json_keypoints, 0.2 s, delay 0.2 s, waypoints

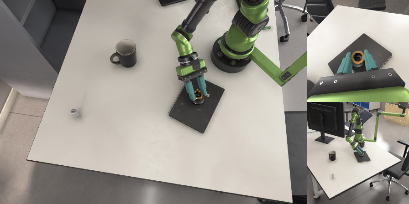R 264 72 69, 14 74 -66, 98 -19 0, 37. Camera 590 237 777, -23 -31 -92, -81 59 0
{"arm": {"points": [246.9, -16.7, 148.4, 236.0, 77.3, 69.4, 291.9, 66.5, 69.4]}}

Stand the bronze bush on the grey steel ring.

{"arm": {"points": [242.5, -16.1, 142.8, 234.8, 77.1, 64.2, 280.0, 69.7, 64.4]}}
